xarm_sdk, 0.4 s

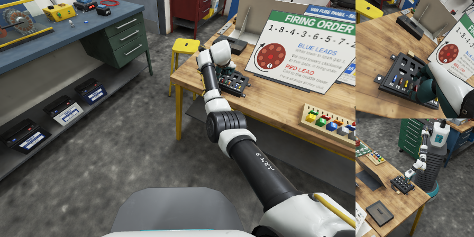R 718 -240 55, 3 -2 -100, 76 -65 3, 15, tips 15 26 124, 15 69 125, 6 44 71, -10 41 63, -22 40 57. Base. Camera 103 -3 530, 59 -1 -81, -1 -100 0
arm.set_servo_cartesian([718.3, -239.7, 55.4, 178.1, -0.1, 49.4])
arm.set_gripper_position(135)
arm.move_thumb(15.4, 26.0, 124.5)
arm.move_index(15.0, 69.0, 125.2)
arm.move_middle(6.0, 43.6, 71.3)
arm.move_ring(-10.2, 41.1, 62.7)
arm.move_little(-21.9, 39.6, 57.4)
base.move(0.0, 0.0, 0.0)

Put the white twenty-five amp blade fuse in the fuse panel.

arm.set_servo_cartesian([718.3, -239.5, 73.2, 179.7, 0.1, 54.3])
arm.set_gripper_position(127)
arm.move_thumb(15.4, 26.3, 124.0)
arm.move_index(14.9, 68.1, 125.1)
arm.move_middle(6.1, 43.4, 73.8)
arm.move_ring(-10.2, 41.0, 65.4)
arm.move_little(-21.5, 39.3, 58.7)
